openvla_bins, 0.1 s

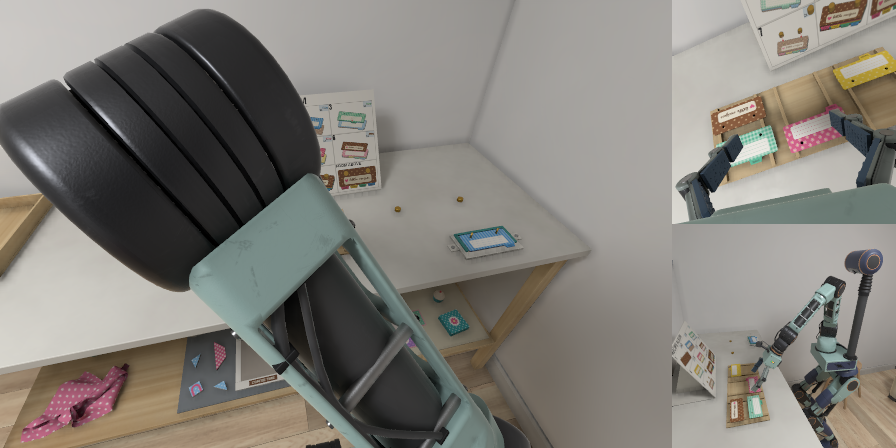R -241 12 719, -3 22 98, 100 -4 4, 138. Base. Camera 579, 0 -74 -68

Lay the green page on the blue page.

111 133 128 128 124 125 254 128 128 128
